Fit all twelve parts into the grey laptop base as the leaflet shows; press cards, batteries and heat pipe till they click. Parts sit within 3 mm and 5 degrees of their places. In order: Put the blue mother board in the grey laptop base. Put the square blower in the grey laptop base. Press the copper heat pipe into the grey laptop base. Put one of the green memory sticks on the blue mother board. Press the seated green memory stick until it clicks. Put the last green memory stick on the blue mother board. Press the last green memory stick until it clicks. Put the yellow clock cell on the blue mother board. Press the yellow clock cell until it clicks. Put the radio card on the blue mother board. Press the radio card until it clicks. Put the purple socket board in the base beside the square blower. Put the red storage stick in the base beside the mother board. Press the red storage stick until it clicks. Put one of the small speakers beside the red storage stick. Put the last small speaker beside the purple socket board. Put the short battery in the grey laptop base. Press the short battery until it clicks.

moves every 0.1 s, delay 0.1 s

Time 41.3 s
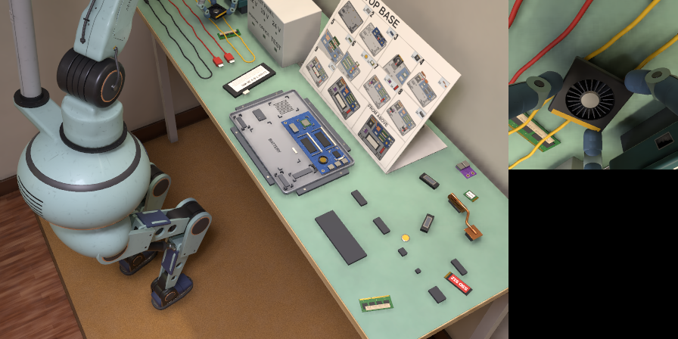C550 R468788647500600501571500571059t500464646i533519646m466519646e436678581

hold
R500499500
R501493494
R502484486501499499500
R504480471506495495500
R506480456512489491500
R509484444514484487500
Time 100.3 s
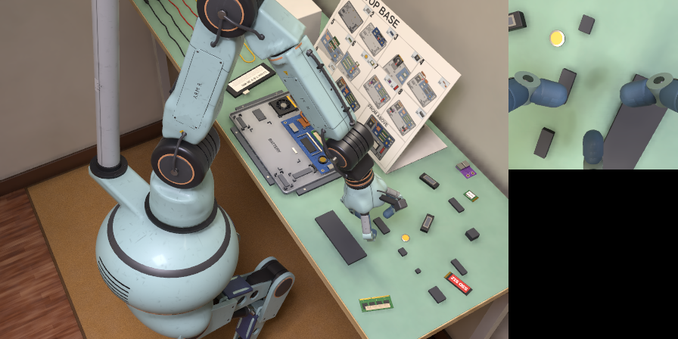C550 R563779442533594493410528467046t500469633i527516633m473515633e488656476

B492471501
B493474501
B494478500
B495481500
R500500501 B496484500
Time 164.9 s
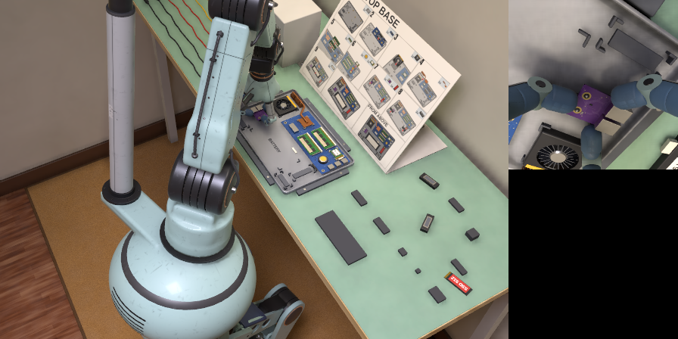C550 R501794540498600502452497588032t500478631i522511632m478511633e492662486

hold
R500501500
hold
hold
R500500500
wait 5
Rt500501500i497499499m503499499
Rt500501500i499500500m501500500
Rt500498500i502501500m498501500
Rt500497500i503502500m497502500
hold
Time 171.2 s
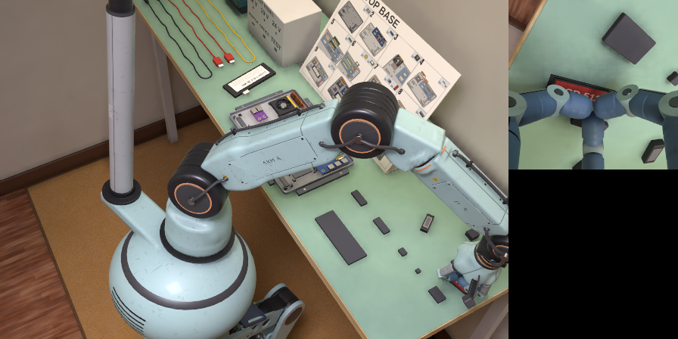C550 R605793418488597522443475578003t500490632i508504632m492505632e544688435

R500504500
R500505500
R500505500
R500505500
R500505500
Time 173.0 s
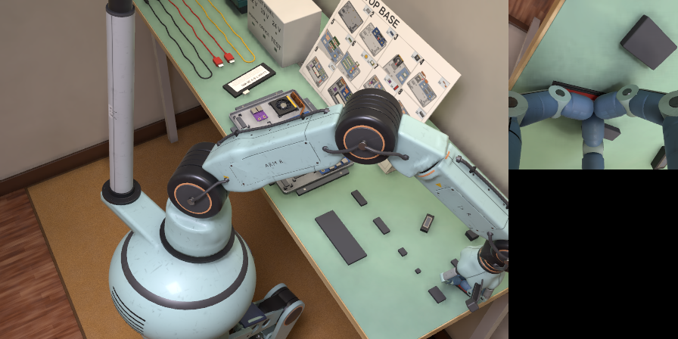C550 R608796417488597521443476578002t500491632i508505632m492505632e546691434

R510499494
R508496495
R505493497t500499501
R502492499500500499500t500501500
R500495500
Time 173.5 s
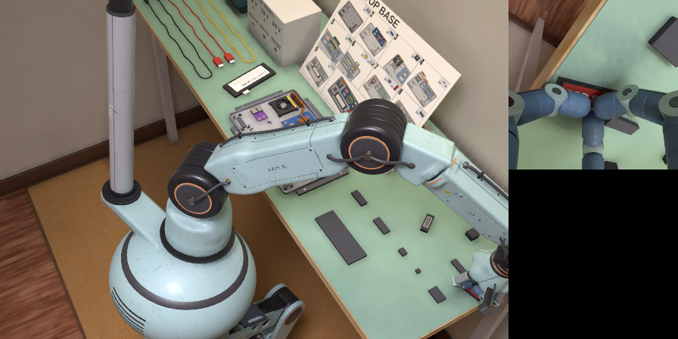C550 R613794414488597522443475578004t500488633i508505632m492505632e548695432

R499498500
hold
hold
R502497498497498498500t500491499i509505500m492505500
R503494496493496495500t500486500i513508500m487508500
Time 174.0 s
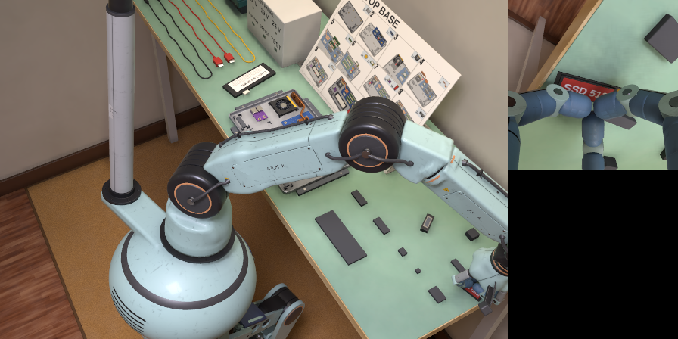C550 R613793414489597522442476578003t500490633i508505632m492505632e548694432

R504495495490495493500
R504499494489494493500
R504503495491495495500
R503504496493497496500
R502504497495498497500
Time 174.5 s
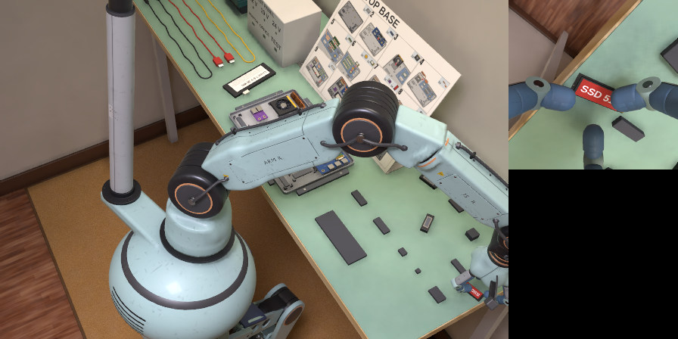C550 R615792411497600505434494575032t500476633i521512632m479512632e545688437

R501504499
hold
hold
hold
R500501500499500500500
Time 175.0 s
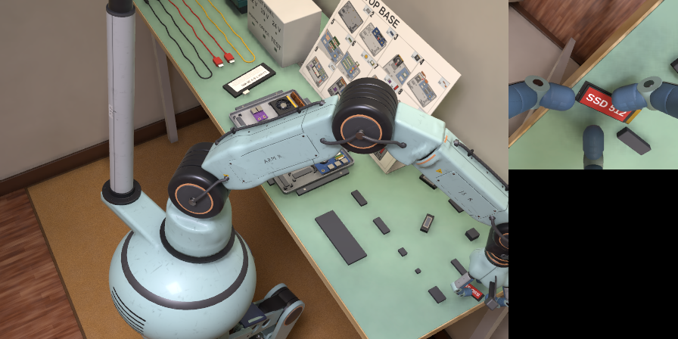C550 R615793410500600501433499574033t500475633i521512632m479513632e545688438

R500503500
R500505500
R500505500
R500505500
R500505500
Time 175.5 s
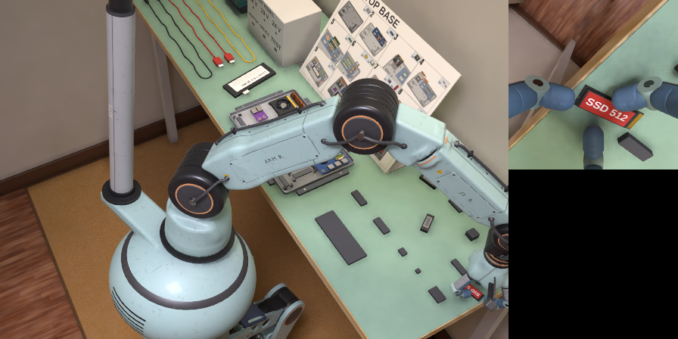C550 R615795410500600500432500574033t500475633i521512632m479513632e545688438

R500506500
R500506500
R500504500
R500500500
Ri500500501m500499501
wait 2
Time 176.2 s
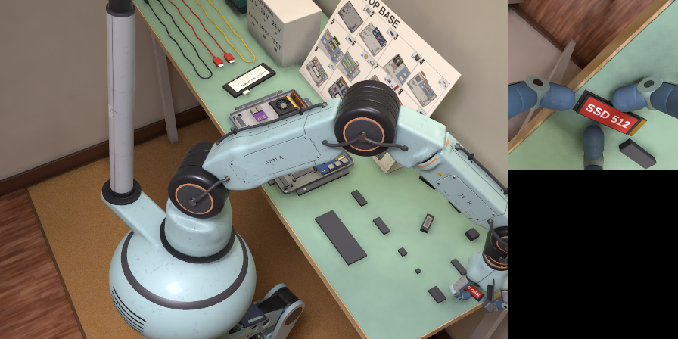C550 R615797410500600500432500574033t500476633i521512633m479512633e546689438

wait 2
Rt500505500i496497500m505497500
hold
Rt500505500i496497500
Rt500504500i495498500m505497500
Rt500503500i499500500m501500500
Rt500499499m501500499
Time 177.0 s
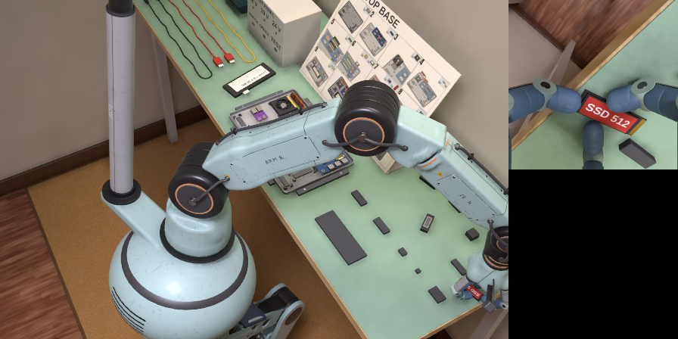C550 R615797410500600500433500574024t500481633i518510633m483510633e546689438

Rt500501498i496498497m504498497
Rt500502497i493496495m507496495
Rt500504497i492496495m508495495
hold
R500500500
hold
Rm508498496
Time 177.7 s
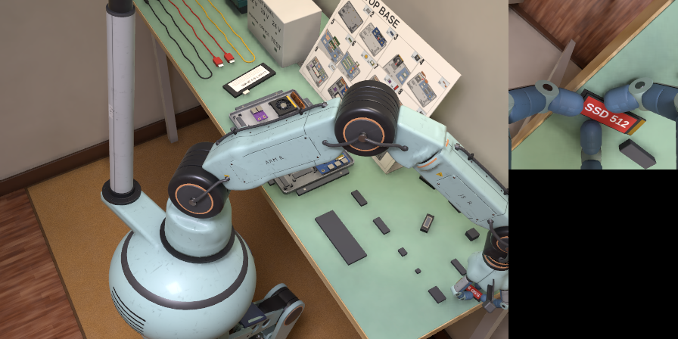C550 R615797410500600500433500574020t500483631i517508632m483507632e546689438

hold
R500499500
R500497500m508497496
R500495500
R500493500
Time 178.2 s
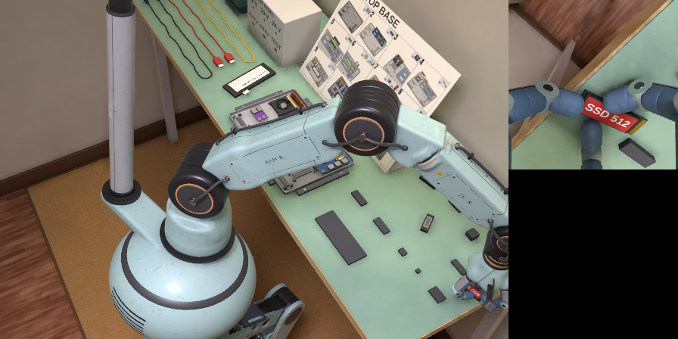C550 R615796410500600500433500574019t500483631i517508632m484508632e546689438

R500491500
R500489500
R500492500m508497495
hold
hold
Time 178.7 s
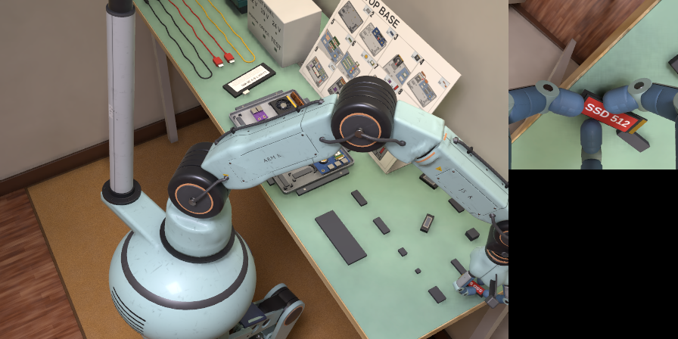C550 R615792410500600500433500574019t500483631i517508631m484507632e544687438

R500500500
R499495501i493498497
R498488502500500499500
R495481504500502498500
R491477509500505497500
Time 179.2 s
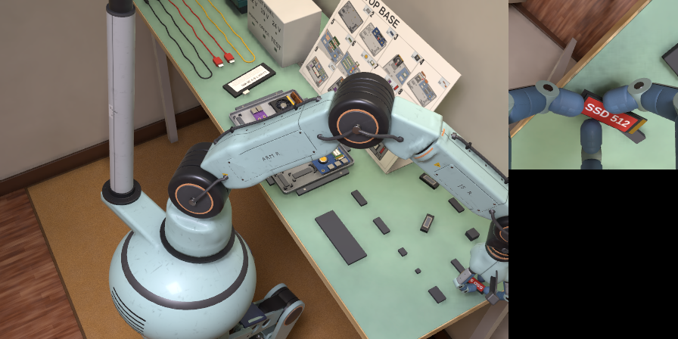C550 R615789411501600500433501574019t500483631i516508632m484507632e543686439

R481474520501513494500
R471473530502522490500
R463478537503530488500
R458485541505535487500
R457494543508536486500
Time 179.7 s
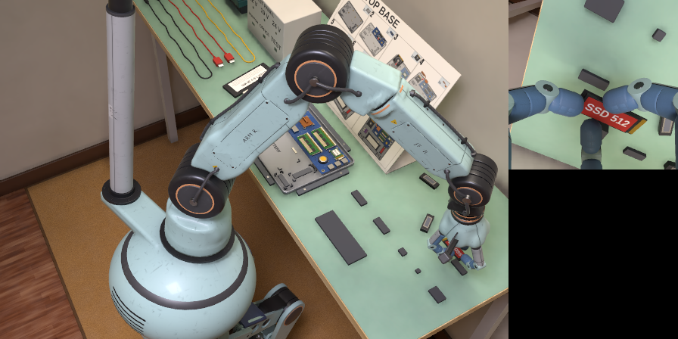C550 R602776425518598499466507594019t500483631i516508632m484507632e525668449

R459502542510534486500
R465511535509527489500
R474516526507518492500
R486512514504509496500
R495504504501503499500
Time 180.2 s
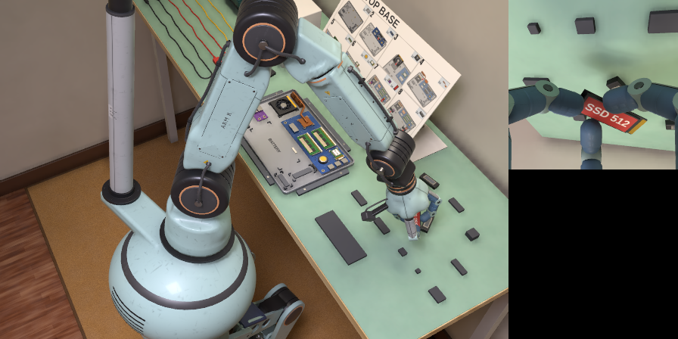C550 R584779444538592498515496599019t500483631i516508632m484507632e502658459

hold
hold
Rm508497494
B498504500
B495511499
B492518498
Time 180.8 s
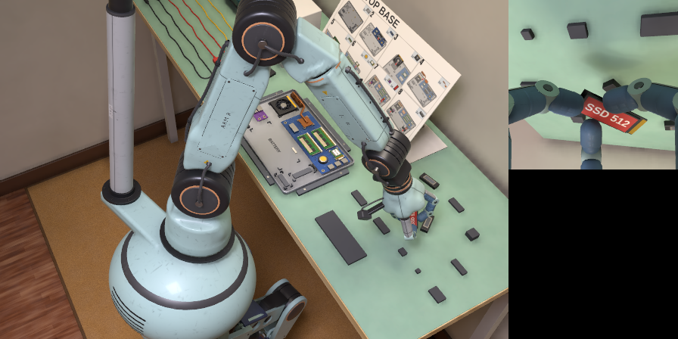C550 R584779444538592498516496599019t500483631i517508632m484507632e501658460

B489525498
B487529498
B485532497
B485533497
B486532497
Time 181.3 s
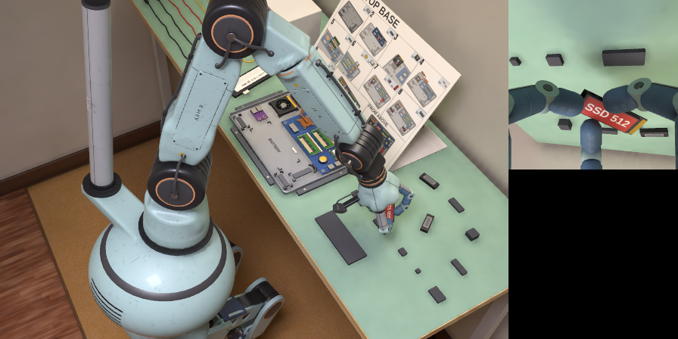C550 R570779448538592498517496598019t500483631i517508632m484507632e488658465

B488529497
R501501500 B490524498
B492517499
B495509499
hold
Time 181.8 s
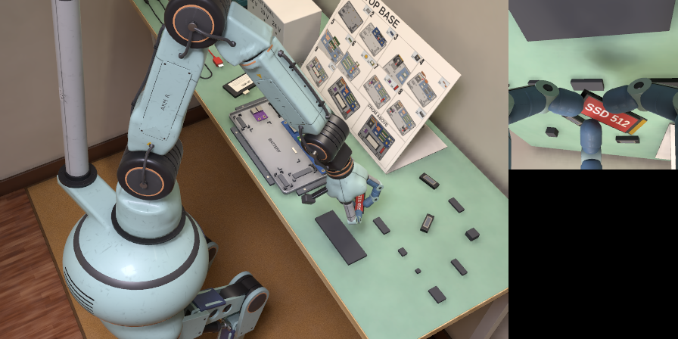C550 R555779454538592497518496598019t500483631i517508632m484507632e473658471

hold
hold
Rm508496494
hold
hold
